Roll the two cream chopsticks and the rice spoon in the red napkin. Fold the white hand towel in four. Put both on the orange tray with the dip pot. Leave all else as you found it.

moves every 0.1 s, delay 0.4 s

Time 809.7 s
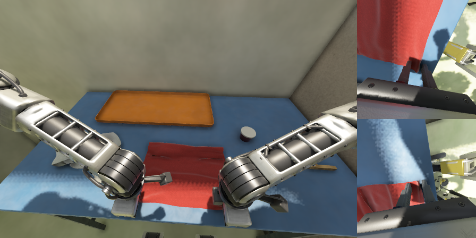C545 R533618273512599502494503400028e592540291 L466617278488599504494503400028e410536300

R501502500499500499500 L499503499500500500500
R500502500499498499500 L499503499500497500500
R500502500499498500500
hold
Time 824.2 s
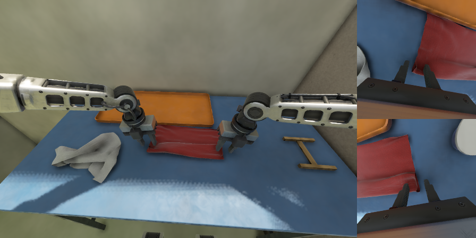C545 R541613318485599501599515493039e606535281 L470613325515599499599485494038e402533296

R497507505500500498500 L503507502500500502500
R498509502 L501509501
R499508500 L501508500
R500509500 L500508500
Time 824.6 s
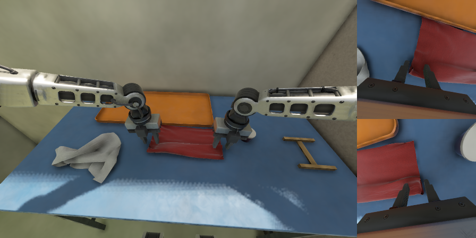C545 R539613321490600500599510493039e602534285 L472613327509600499599491494038e406532298

R501509500 L500509500
R501506500 L500506500e502500501
hold
hold
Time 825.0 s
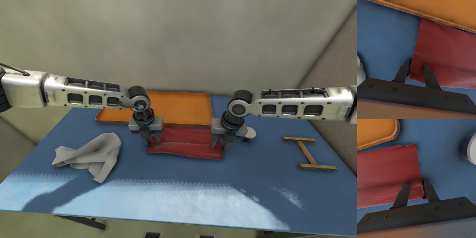C545 R538616323492600500599508493039e599536287 L473616328507600499600493494038e409534300

hold
R500503500
hold
hold
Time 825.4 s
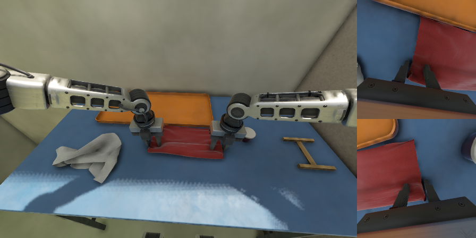C545 R538618323492600501599508493039e599537287 L473618328507600500600493494038e410534300

hold
hold
hold
hold
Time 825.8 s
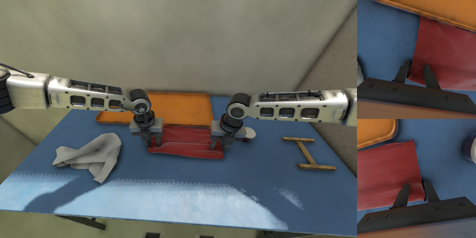C545 R538618323493600501600507493039e599537287 L473618328507600500600493494038e410534300

hold
hold
hold
hold
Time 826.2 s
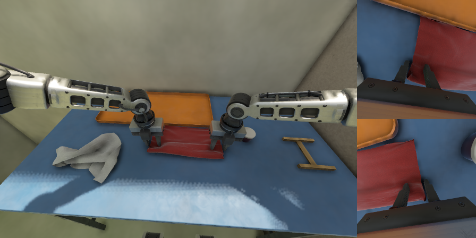C545 R538618323493600501600507493039e599537287 L473618328507600500600493494038e410534300

hold
R498503500500501500461 L503503500500501500462
R495503500 L505503500500502500500
R492503500499502500500 L508503499500503499500
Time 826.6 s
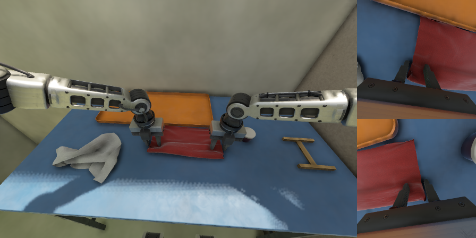C545 R538618323493600501600507493039e599537287 L473618328507600500600493494038e410534300

R492502500499502500500 L506503499
R494503500500499500500 L505503499500500500500
R497503500500497500500 L503503499499498500500
L502503499499498500500
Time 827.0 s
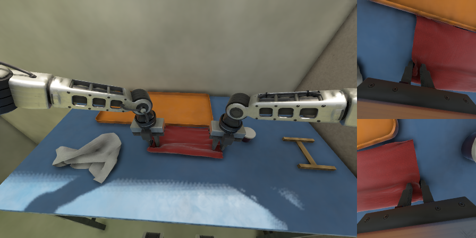C545 R537618323493600501599507493009e598537287 L474618328507600500599493492006e411534301

hold
hold
hold
hold
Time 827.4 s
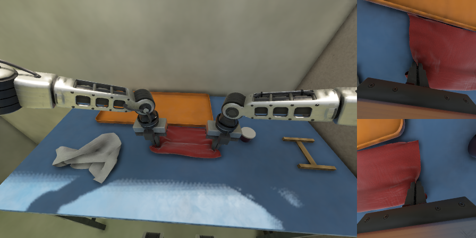C545 R535618323493600501600507493002e596538289 L476618328507600500599493492003e412534301

R500498499 L500498499
R500492498 L500492498
R499485496 L499485496
R499481493 L499481493
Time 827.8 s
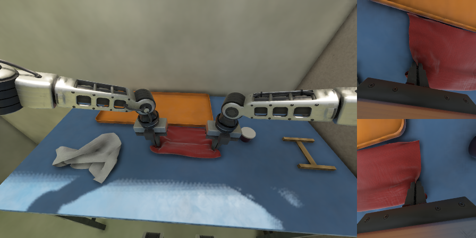C545 R535618323493600500600507494002e596538289 L476618328507600499600493493003e412535301

R500482493 L500483493
R500487494 L500487494
R500493496 L500493496
hold
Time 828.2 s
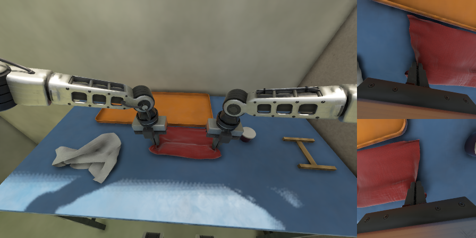C545 R534612321493600500600507494002e598535288 L476612326507600499600493493003e410531300

R500500500
hold
L500500500
hold
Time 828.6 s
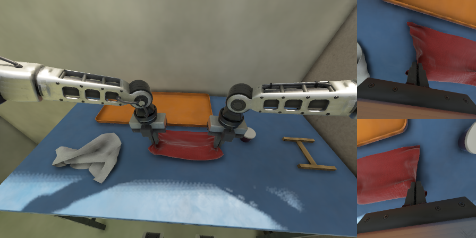C545 R534609319493600500600507494002e599533287 L476609324507600499600493493003e409530300

hold
hold
hold
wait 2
R500497498 L500497498
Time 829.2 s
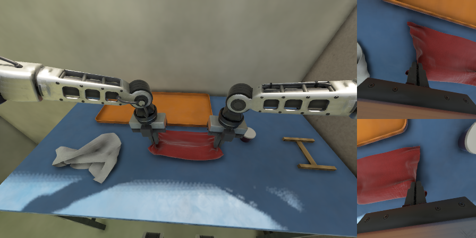C545 R534609319493600500600507494002e599533287 L476609324507600499600493493003e409530300

R500493497 L500493497
R500490496 L499490495
R500489495 L499489494
R500490495 L500490495
R500492496e502493498 L500492497
R499496497e501494499 L500495498e499495499
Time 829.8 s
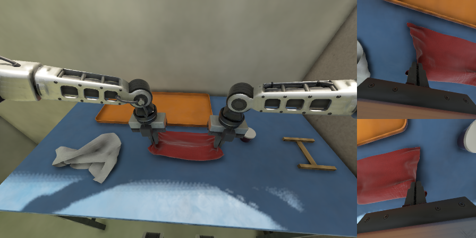C545 R534607319493600500600507494002e600533286 L476607323507600499600493493003e409529300

Le501494500
R500499500
hold
hold
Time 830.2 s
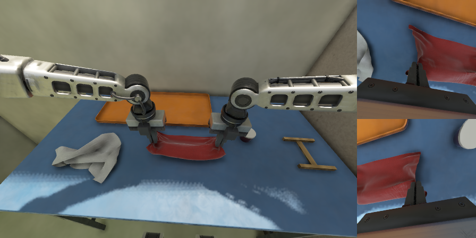C545 R534602317493600500600507494002e601528286 L476602321507600499600493493003e407525298

hold
hold
hold
hold
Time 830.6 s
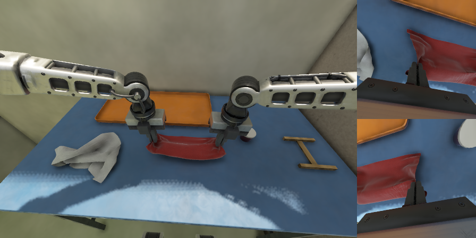C545 R534602316493600500600507494002e601529286 L476602321507600499600493493003e407525299

hold
R500489491496500501500 L499490490496500500500
R499478481490500501500 L499478479490499500500
R499471475486500501500 L499471473486499501500
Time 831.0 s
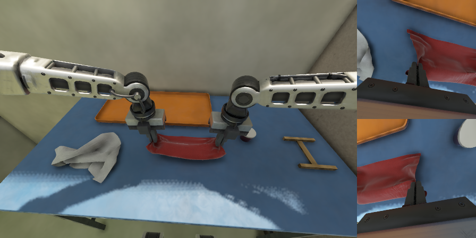C545 R534602316493600500600507494002e601529286 L476602321507600499600493493003e407525299

R498470474483499501500 L498470473483500501500
R499475478484499501500 L499475478484500501500
R499483484488500500500 L499482484488500501500
R499491492493500500500 L500491491493501501500
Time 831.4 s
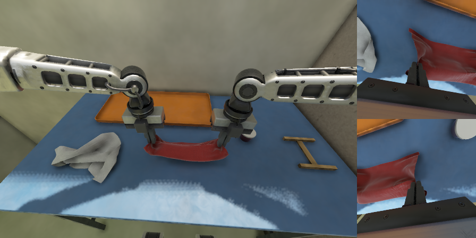C545 R534594310492599488599507492002e602526284 L475594313506599487600493495003e406522298

hold
hold
hold
hold
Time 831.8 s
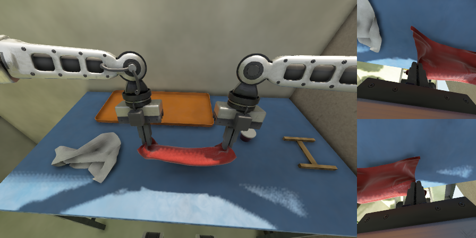C545 R533586302491595470599507492002e601525285 L475586306505595469600494496003e406521297

hold
hold
hold
hold
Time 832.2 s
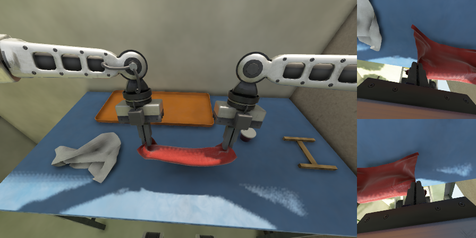C545 R533586302491595470599507492002e601525285 L475586306505595469600494495003e406521297

hold
hold
hold
hold
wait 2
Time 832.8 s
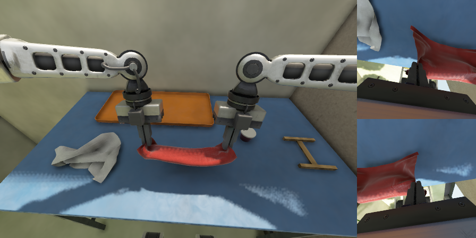C545 R533586302491595470599507492002e601525285 L475586306505595469600494495003e406521297

hold
hold
hold
hold
hold
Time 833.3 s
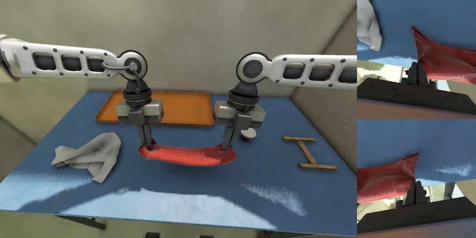C545 R533586302491595470599507492002e601525285 L475586306505595469600494495003e406521297

hold
hold
hold
hold
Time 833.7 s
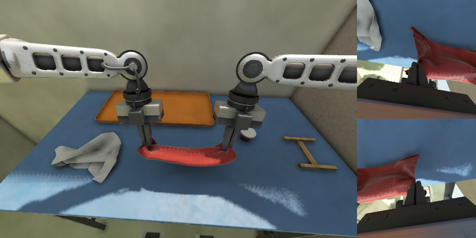C545 R533586302491595470599507492002e601525285 L475586306505595469600494495003e406521297

hold
R500501498495500500500e498500502 L500501498496500500500
R500502496491500501500e495501504 L499502496491500500500
R500504496487500501500 L499503495486500501500
R499504495484500501500 L500503495484500501500
R499503494483500501500 L500503494483500501500
R500503494483500501500 L500503494483500501500
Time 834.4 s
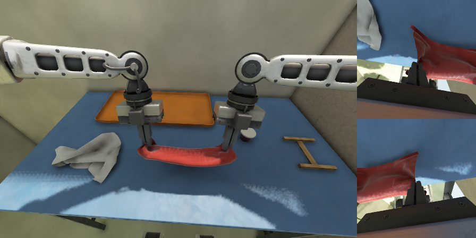C545 R533586302491593465599507492002e601525285 L475586305505594465600493496003e407521298

R500503494483500501500 L500503494483500501500
R500503494483500501500 L499503495483500501500
R500502495486500500500 L499503495485500501500
R500501497489500500500 L500502496489500501500
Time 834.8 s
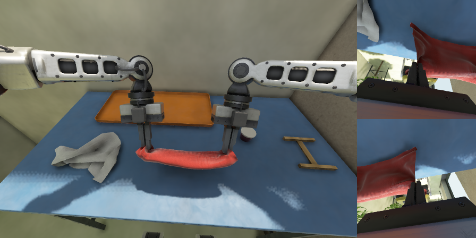C545 R533587299489582444599506490002e597529288 L475587303503582443600494498003e410526300

R500501498494500500500e495502503
L500500500498500500500
hold
hold
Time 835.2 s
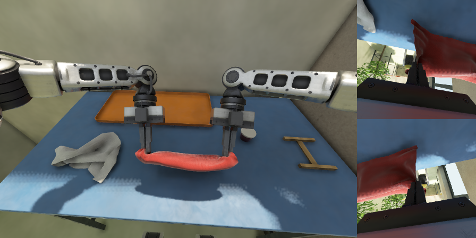C545 R533589297488565425599505488002e592536291 L475589301502565424600495499003e416534303

hold
hold
hold
hold
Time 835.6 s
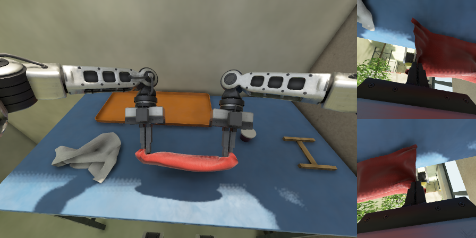C545 R533589297488564424599504488002e592535292 L475589301502564423600495499003e417534303

R500507507497500500500 L500507506498500500500
R500514515494500501500 L501515514495500500500
R501517527 L502518526
R502516536 L502516536
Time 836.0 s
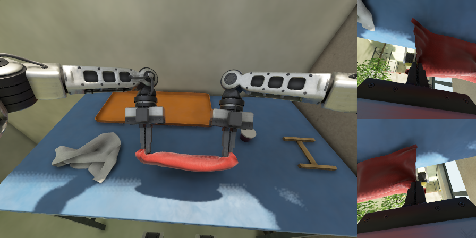C545 R533589297488564424599504488002e592535292 L475589301502564423600495499003e417534303

R503518538503500499500e468508512 L502517539503500501500
R502520537506500499500e467506511 L502520537506500500500
R502518532506500499500 L502518532506500500500
R501515525505500500500 L501515525505500500500
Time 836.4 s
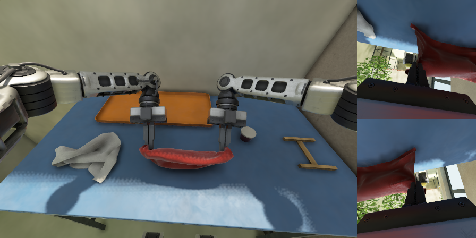C545 R534595306487560421599505488002e585540295 L475595309502560420600495499003e423539305

R501508514504500500500 L501509514504500500500
hold
hold
hold
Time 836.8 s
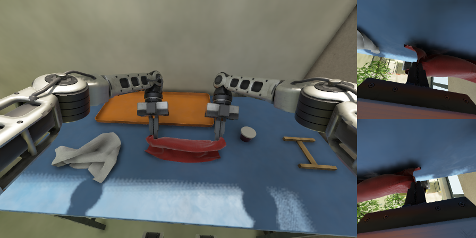C545 R535603322488565425599505488002e568545300 L476603325503566425600495499003e442545307

hold
R500500500
L500499500
hold
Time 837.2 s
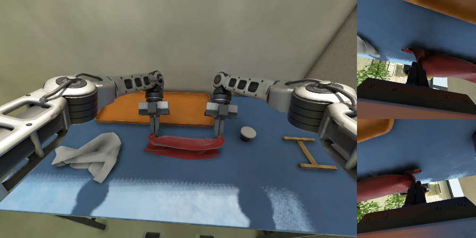C545 R535604323488567427599505488002e568545300 L476604327503567426600495499003e442545307

L500499500
hold
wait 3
R500506506504500500500 L500506506504500500500
R501512513508500499500 L501512513508500500500
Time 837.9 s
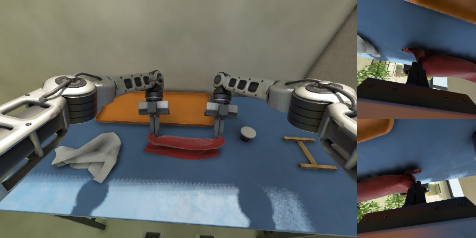C545 R535604323488567427599505488002e568545300 L476604327503567426600495499003e442545307

R501516519512500499500 L501516519512500499500
R501517522515500499500 L501518522515501499500
R501515521516500499500 L501516522516500499500
R501513519516500499500 L502512519516500499500
R501510516516500499500e514490499 L501509516516500499500
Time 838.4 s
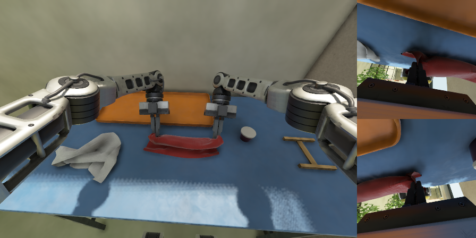C545 R535607327488573432599505489002e567545300 L477607330503573432600495499003e444545307

R501507513516500499500 L500507513516500499500
R501505510516500499500 L500505510516500499500
R501503507515500499500 L501503507515500499500
R501501505513500500500 L501501505512499499500e483486499
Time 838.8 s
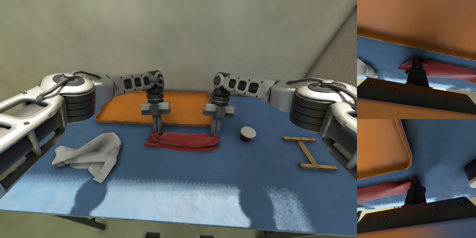C545 R535615336490588454599506491002e570543300 L477614340504588454600494497003e440543307

R500501503510500500500 L500501503509499499500
R500501502 L500501502505500500500
L500500501502500500500
R500501500500500500500
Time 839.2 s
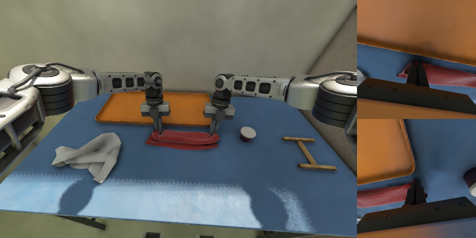C545 R536616340491596475599507492002e580539297 L477616344505596474600493495003e430537307

hold
hold
R500499501504500500500 L500499500504500501500
R501498501509500499500 L500498501509500502500
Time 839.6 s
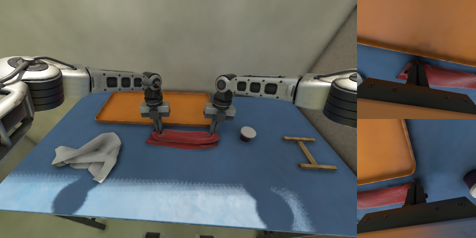C545 R536616340491597479599507492002e581538297 L477616344506598479600493495003e428536306

R501496501514500499500e515487495 L500496502514500502500
R501495502517500499500e517483493 L500495503517500502500
R500495503517500499500 L500494502517499502500
R500495502517500499500 L500494502517499503500
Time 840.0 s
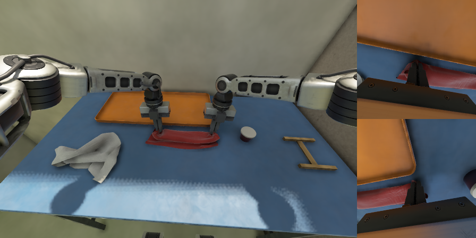C545 R536616340492598484599507493002e582538296 L477616344505598483600494495003e428535306

R500494502517500499500 L500495502517500503500
R501493502517500499500 L500494502517500503500
R501494503517500499500 L500494502517499502500
R500495503517500499500 L500495502517499502500e498497499
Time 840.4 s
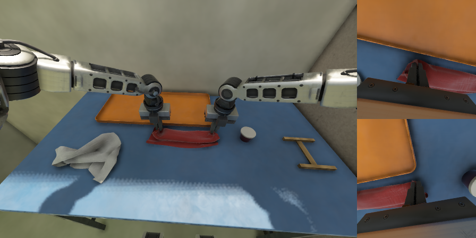C545 R536614341494599512600507495002e591531293 L477613345501599512600500495003e422526305

R500495503517501499500 L500495503518499503500e498506500
R500495503518500499500 L500495504518499503500
R501496503518500499500 L500495504518498502500
R501496504517500499500 L500496503517497501500
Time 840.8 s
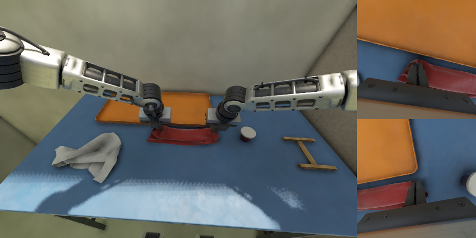C545 R536611342495594534600506496002e594529290 L477611346498594534600504496003e422522304

R500497504517500499500e502510499 L500497503517497501500e503505502
R500497504518500499500 L500497504518497502500
R500496503518500499500 L501497504518497502500
R501496504517500499500 L501497503517497502500
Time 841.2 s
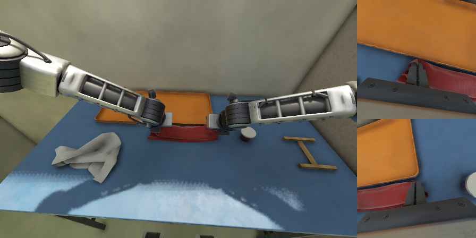C545 R536609344497580560600506498002e598532288 L477608347494579560600508501003e422524305

R500497503517500498500 L500497503517497502500
R500497502518500498500e498511501 L499497502518497501500e516513503
R500496502518500499500e496516500 L499496501518497501500
R499496500517500499500e497520498 L500496499516497502500e524509504
